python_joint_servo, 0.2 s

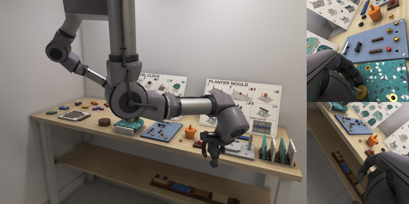R joints -5 -1 91 36 -77 -78, 358 -156 85, -1 2 -100, 30 95 2, 20, tips 15 22 108, 23 71 110, 5 43 74, -11 40 66, -27 38 59. L joints -38 26 96 31 -22 -9, 220 404 58, -1 -1 -100, -99 12 1, 35, tips 15 -22 125, 23 -72 125, 5 -73 125, -11 -40 66, -27 -37 59. Torso joints 790. Base. Camera -83 -730 511, 34 89 -28, 94 -35 2
right.servo_j([-0.087, -0.023, 1.589, 0.629, -1.344, -1.364])
right.gripper.move(0.020)
right.move_thumb(0.015, 0.022, 0.108)
right.move_index(0.023, 0.071, 0.110)
right.move_middle(0.005, 0.043, 0.074)
right.move_ring(-0.011, 0.040, 0.066)
right.move_little(-0.027, 0.038, 0.059)
left.servo_j([-0.657, 0.446, 1.676, 0.536, -0.377, -0.157])
left.gripper.move(0.035)
left.move_thumb(0.015, -0.022, 0.125)
left.move_index(0.023, -0.072, 0.125)
left.move_middle(0.005, -0.073, 0.125)
left.move_ring(-0.011, -0.040, 0.066)
left.move_little(-0.027, -0.037, 0.059)
torso.move(0.790)
base.move(0.000, 0.000, 0.000)

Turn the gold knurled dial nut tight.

right.move_middle(0.005, 0.044, 0.073)
left.servo_j([-0.655, 0.335, 1.620, -0.014, -0.345, 0.470])
left.gripper.move(0.034)
left.move_thumb(0.015, -0.023, 0.125)
left.move_index(0.023, -0.071, 0.125)
left.move_middle(0.005, -0.072, 0.125)
